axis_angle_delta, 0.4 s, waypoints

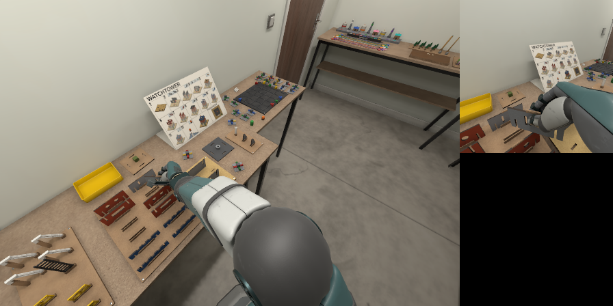R 1 686 141, -52 45 -72, 65 76 0, 0, tips 15 42 124, 24 54 125, 7 54 125. Base. Head 52 50. Camera -14 233 732, 39 51 -77, 79 -61 0

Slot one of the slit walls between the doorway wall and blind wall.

position: 0.1 0.0 0.0; rotation: -0.20 0.60 0.78 0.2; thumb: 0.7 4.3 -2.9; index: -0.6 -2.3 -1.2; middle: -0.3 -2.3 -1.5
base: -12.3 1.4 -13.5
head: -0.1 0.0
